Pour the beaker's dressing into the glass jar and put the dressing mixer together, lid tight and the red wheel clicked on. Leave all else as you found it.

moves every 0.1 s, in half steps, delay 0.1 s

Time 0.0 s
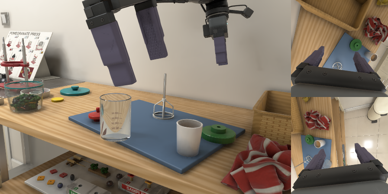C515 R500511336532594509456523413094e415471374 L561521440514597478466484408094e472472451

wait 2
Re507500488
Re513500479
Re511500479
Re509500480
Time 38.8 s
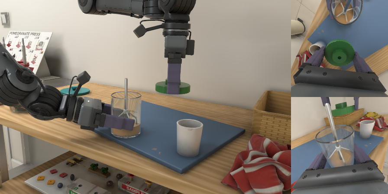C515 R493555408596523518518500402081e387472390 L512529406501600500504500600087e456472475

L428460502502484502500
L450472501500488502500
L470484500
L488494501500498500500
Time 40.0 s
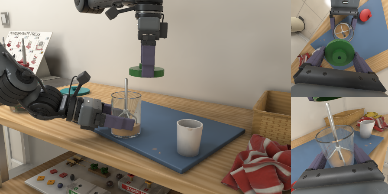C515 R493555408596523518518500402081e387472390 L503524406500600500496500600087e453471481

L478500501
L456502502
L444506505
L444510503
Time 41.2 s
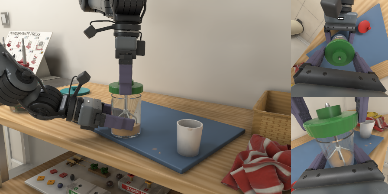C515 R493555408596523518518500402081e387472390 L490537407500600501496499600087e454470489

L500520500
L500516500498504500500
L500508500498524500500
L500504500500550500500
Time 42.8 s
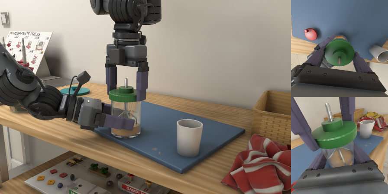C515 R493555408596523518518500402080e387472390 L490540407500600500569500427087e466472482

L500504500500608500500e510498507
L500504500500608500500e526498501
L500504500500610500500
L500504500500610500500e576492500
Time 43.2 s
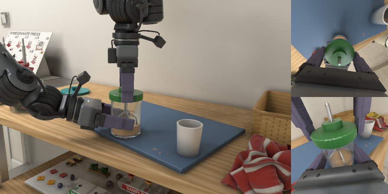C515 R493555408596523518518500402080e387471390 L490540407500600500493500400087e472471482

L500504500500608500500
L500504500500608500500e586482504
L500504500500610500500
L500504500500610500500e568478502
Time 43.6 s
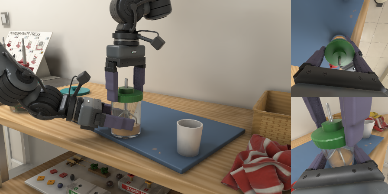C515 R493555408596523517518500402080e387472390 L490540407500600500416500446087e490468481

L500504500500608500500
L500504500500608500500
L500504500500610500500e550478495
L500504500500610500500
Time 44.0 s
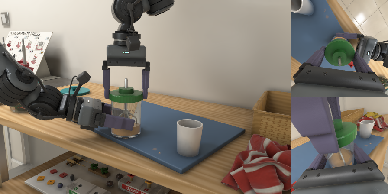C515 R493555408596523517518500402080e387472390 L490540407500600500401500516087e502463480

L500504500500608500500
L500504500500604500500
L500504500500590500500e557464479
L500504500500570500500e563458473
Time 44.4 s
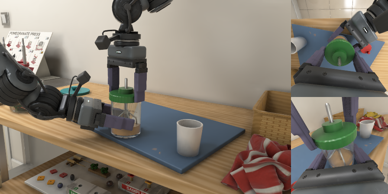C515 R493555408596523517518500402080e387472390 L490540407500600500444500583087e513456477

L500504502500540500500
hold
hold
L500504502500502500510
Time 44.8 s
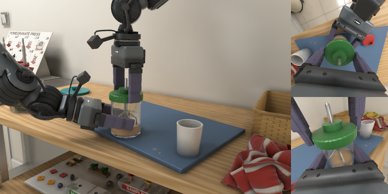C515 R493555408596523518518500402080e387472390 L490540407500600500454500589087e517453474

hold
hold
hold
hold
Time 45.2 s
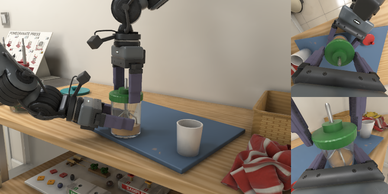C515 R493555408596523518518500402080e387472390 L490541407500600500454500589094e517453474

hold
L500500500500496500500
L500500500500476500500
L500500498500452500500
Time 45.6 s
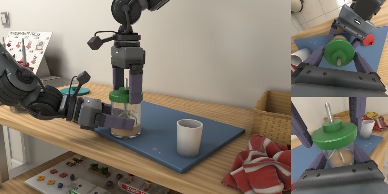C515 R493555408596523518518500402080e387472390 L490541407500600500447500585094e517454475

L500500498500428500500
L500500500500410500500
L500500500500404500500
L500500500500402500500
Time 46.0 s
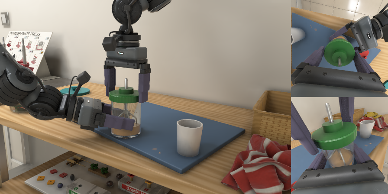C515 R493555408596523518518500402080e387472390 L490541407500600500404500527094e512457477

L500500498500402500500
L500500500500400500500e461522512
L500500500500400500500
L500502500500402500500
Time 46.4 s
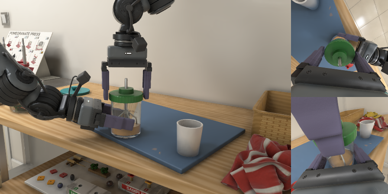C515 R493555408596523518518500402080e387472390 L490541407499600500412499453094e504462480

L502500500502402498500e456520506
L500500498502402498500
L500500498500402500500
L500500500500402500500e446520507
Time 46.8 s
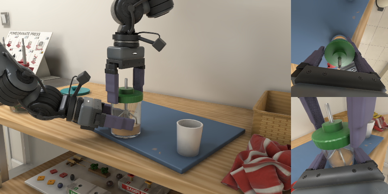C515 R493555408596523518518500402080e387471390 L490541407500600500469500405094e494466481

L500500500500402500500
L500500498500402498500e434520503
L500498496500402498500e406522501
L498500498500402500500e392518504
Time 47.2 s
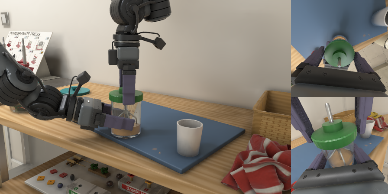C515 R493555408596523518518500402080e387471390 L490541407500600500535500406094e477470482

L500500502500402500500
L502500502500402498500
L504498498500402498500
L500498498500406500500
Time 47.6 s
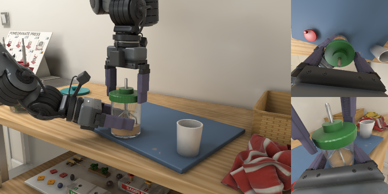C515 R493555408596523518518500402080e387472390 L490541407500600500590500457094e463471485

L500498498500420500500
L500500500500438498500
L500500500500466498500
hold
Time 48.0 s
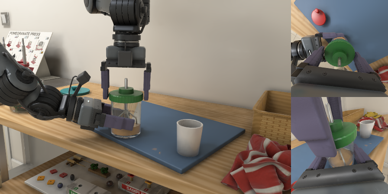C515 R493555408596523518518500402080e387472390 L490541407500600501600500503094e460471487

hold
L500500498498502500476
hold
L500500500500500500500
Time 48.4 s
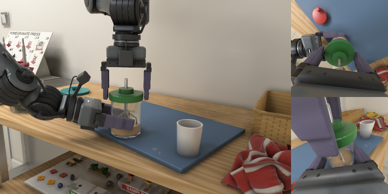C515 R493555408596523518518500402080e387472390 L490541407500600500600500503088e460471487

hold
L500500500500504500500
L500500500500524500500
L500500500500548500500
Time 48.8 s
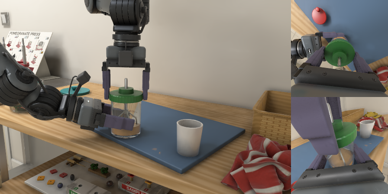C515 R493555408596523518518500402080e387472390 L490541407500600500600500495088e460471487

L500502500500572500500
L500502500500590500500
L500502500500598500500
L502502500500600500500
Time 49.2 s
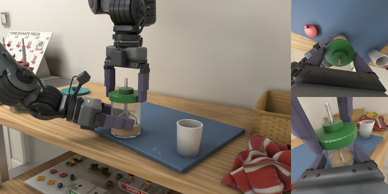C515 R493555408596523518518500402080e387472390 L490541407500600500577500437088e465471484

L502502502500600500500e536500492
L502502502500598500500e520500499
L502502500500598498500e514498503
L502502500500598498500e522498501
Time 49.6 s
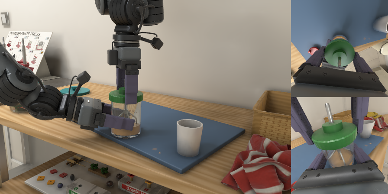C515 R493555408596523518518500402080e387472390 L490541407500600500502500400088e470471483

L502502500500598500500
L502502500500600500500
L502502500500600500500e578484504
L502502500500598500500
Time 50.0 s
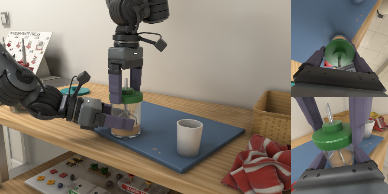C515 R493555408596523517518500402080e387472390 L490541407500600500439500421088e483469482

L502502500500598500500
L502502500500600500500e562480501
L502502500498600500500
L500502500500596500500
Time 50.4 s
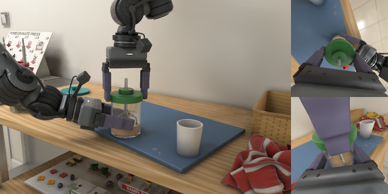C515 R493555408596523518518500402080e387471390 L490541407500600500400500494088e497465481

L500502500500584500500
L500502500498572500500e528486497
L500502500500568500500
L500502500500570500500
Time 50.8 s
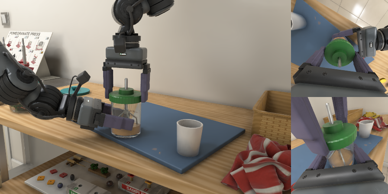C515 R493555408596523516516500401079e386471391 L490541407500600500408500540088e504461480

L498502500500570500500
L496502500500572500500
L496502500500576502500e543474484
L494502500500570502500e555464477
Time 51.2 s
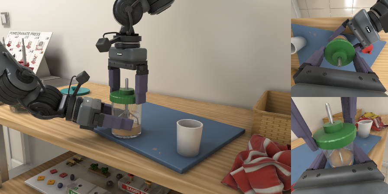C515 R493555407596523512513500401080e386471392 L491542407500600500441500581088e512457477

L496502502500548500500
hold
L496502502
hold
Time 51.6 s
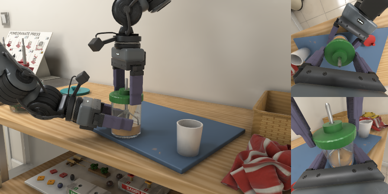C515 R493555407596523515515500401079e386471391 L490542407501600500451500587087e516454475

L496502502500508502510
hold
hold
hold
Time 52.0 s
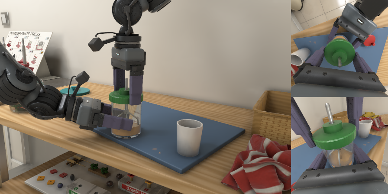C515 R493555408596523517518500402079e387472391 L490542407500600500453500588094e516454475

L500496498
L502476498500500500500e518486493
L502454502500494500500e531474486
L496432506500470498500e537468484
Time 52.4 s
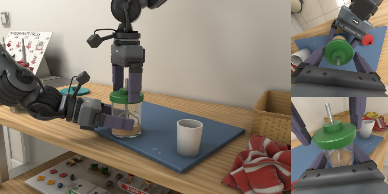C515 R493555408596523518518500402079e387472390 L490535408500600500449500586094e519451474

L481422517500444500500e539464482
L460436536500430500500e537466488
L441464557500422500500e528472493
L431504564502420500500e516484497
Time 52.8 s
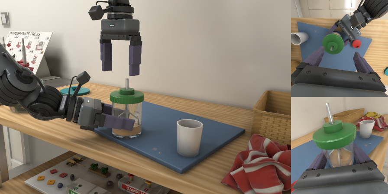C515 R493555407596523518518500402079e387472390 L481524415500600499416501554094e527444471

L435538563502422502500e506492502
L443564553500424500500e487512525
L454580546500424500500e461534554
L466586532500428502500
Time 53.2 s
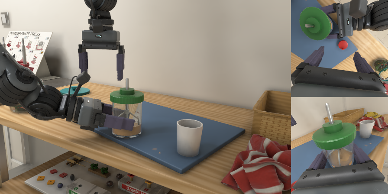C515 R493555407596523518518500402079e387472390 L469537427500600500400500497094e524447477

L481582519500436500500
L494560508500454500500
L498534502498474500500
L502514500
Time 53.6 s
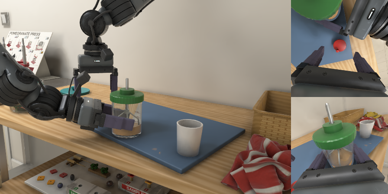C515 R493555407596523518518500402079e387472390 L466550430500600500408500462094e518451482

L500504502500498500500
hold
hold
hold
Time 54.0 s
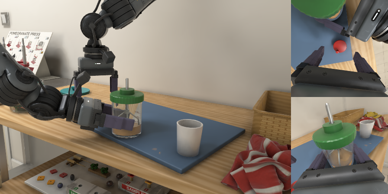C515 R493555407596523518518500402079e387472390 L466551430500600500408500461094e518451483

hold
L502520494500500500478
L505542490
L502550494
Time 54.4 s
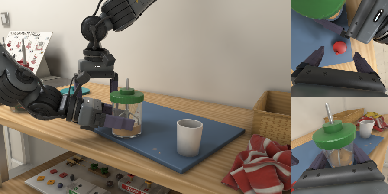C515 R493555408596523518518500402079e387472390 L467557429500600500408500461094e517452481

L500546498
L500536500
L500522498498500500500
L500510500
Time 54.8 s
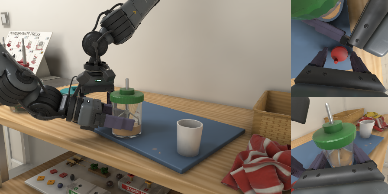C515 R493555408596523518518500402079e387472390 L466564429500600500408500461072e515454478

hold
hold
L500500500500500500461
hold
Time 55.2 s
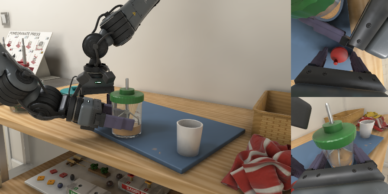C515 R493555408596523518518500402079e387472390 L466564429500600500408500461072e515454478

hold
hold
hold
hold
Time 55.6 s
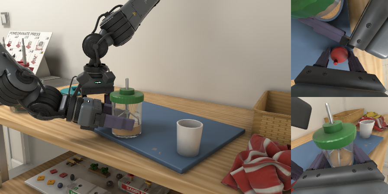C515 R493555408596523518518500402079e387472390 L466564429500600500408500461051e515454478

hold
hold
L502496500
L502478500
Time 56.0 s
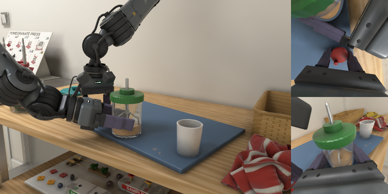C515 R493555408596523518518500402079e387472390 L466563429500600500408500461050e515454478

L502456500
L502430500
L502410500
L502402498
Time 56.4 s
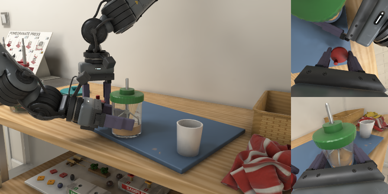C515 R493555408596523518518500402079e387472390 L467549429500600499408500461050e518451483

L504400496
L508402492e518492469
L513404489e542476432
L519414485502500500500e561448405
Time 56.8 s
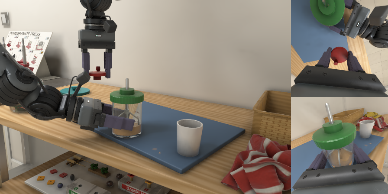C515 R493555408596523518518500402079e387472390 L468524427500600498408499461050e523447477

L523424485e570424395
L533444476e563414411
L552474461e551414439
L559508453502500500500e536430462
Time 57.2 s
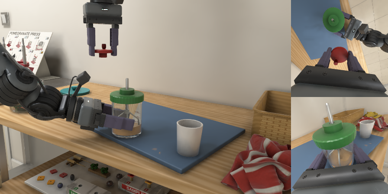C515 R493555408596523518518500402079e387472390 L478515419500600500408500461050e537430459

L548538456e515468483
L534546468e502498500
L521534483
L510518493
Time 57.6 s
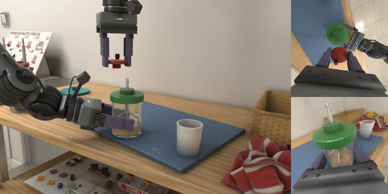C515 R493555408596523518518500402079e387472390 L484522414500600500408500461050e538427457

hold
L502502500
hold
hold
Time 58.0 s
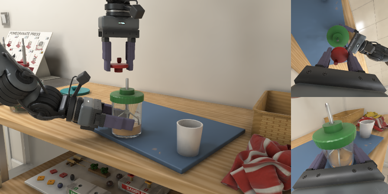C515 R493555408596523518518500402079e387472390 L484523413500600500408500461050e538427457

L515500485
L528502471
L530506469
L523512477500500498500
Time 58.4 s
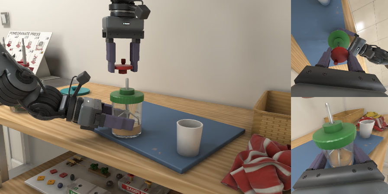C515 R493555408596523518518500402079e387472390 L489525408500600500408500461050e538426456

L513514487
L504514496
L500516500
L500518500
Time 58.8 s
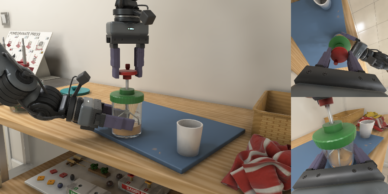C515 R493555408596523518518500402079e387472390 L490528407501600500408501461050e538427455

L500520500
L500520500
L500524502
L500530502
